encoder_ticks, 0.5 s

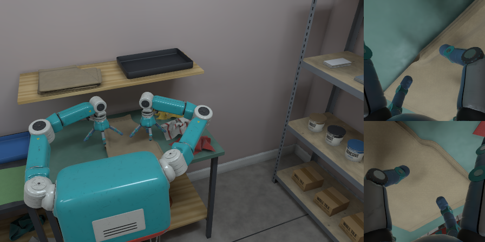R joints 92 70 -58 112 105 -101 -112, 438 -245 879, 0 1 -100, -100 3 0, 59, tips 0 -36 124, 90 0 114, 0 36 124, -97 0 108. L joints 110 25 -72 73 -78 95 70, 494 -11 869, 0 -1 -100, 100 -4 0, 59, tips 0 36 123, 96 0 109, 0 -36 123, -96 0 109. Torso joints 239. Base. Camera -893 24 1858, 79 -27 -55, -32 -95 0
3097,2840,1393,3328,3244,899,770,59,0,-36,124,90,0,114,0,36,124,-97,0,108,3304,2333,1228,2882,1160,3133,2849,59,0,36,123,96,0,109,0,-36,123,-96,0,109,239,0,0,2048

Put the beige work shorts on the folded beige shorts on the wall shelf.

3094,2848,1393,3332,3246,897,775,59,0,-36,124,94,0,110,0,37,124,-97,0,108,3307,2324,1228,2871,1160,3134,2839,60,0,36,123,95,0,109,0,-37,123,-95,0,109,239,0,0,2048
